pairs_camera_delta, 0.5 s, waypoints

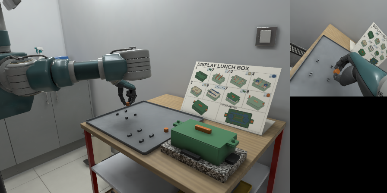R -93 30 1065, 5 95 30, 83 -20 52, 12, tips 15 33 124, 24 60 125, 6 61 125, -10 42 56, -22 40 52. Base. Camera 434, -4 -95 -30

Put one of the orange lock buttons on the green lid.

position x=+53 y=-26 z=-82 rotation rx=+0.0 ry=-2.5 rz=-0.4 grip=-12 thumb thumb_x=+0 thumb_y=+12 thumb_z=-3 index index_x=-1 index_y=-6 index_z=-2 middle middle_x=+0 middle_y=-6 middle_z=-3 ring ring_x=+0 ring_y=+1 ring_z=-1 little little_x=+0 little_y=+1 little_z=-1
